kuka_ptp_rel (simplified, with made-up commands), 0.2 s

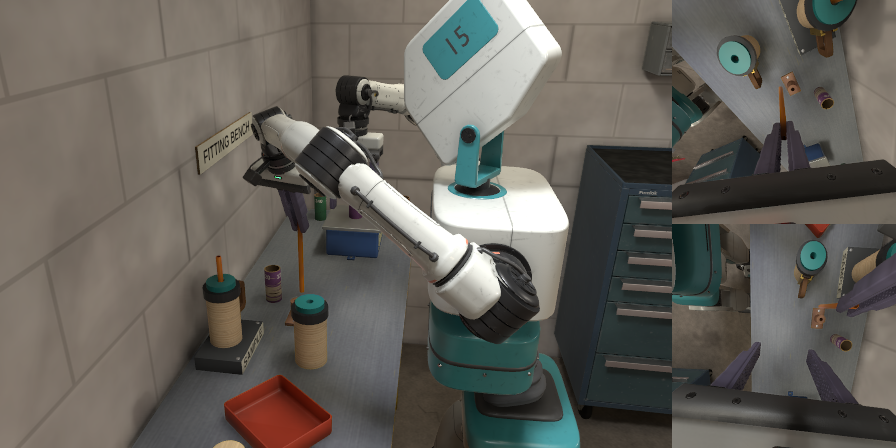R joints 138 56 -102 118 -53 102 -21, 324 -233 294, 0 1 -100, 100 -10 0, 80. L joints 128 -6 -114 64 -28 72 128, 430 -151 270, -11 -34 -93, 95 -32 0, 10. Torso joints 355. Base. Camera 161 956 748, 15 -91 -39, -99 -16 -1

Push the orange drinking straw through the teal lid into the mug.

R: PTP_REL {A1 -0.02, A2 -0.05, A3 -0.01, A4 -0.06, A5 -0.01, A6 0.00, A7 -0.02}
L: PTP_REL {A1 4.24, A2 3.79, A3 0.67, A4 2.14, A5 2.05, A6 3.31, A7 -0.14}
L: GRIP(7.4)
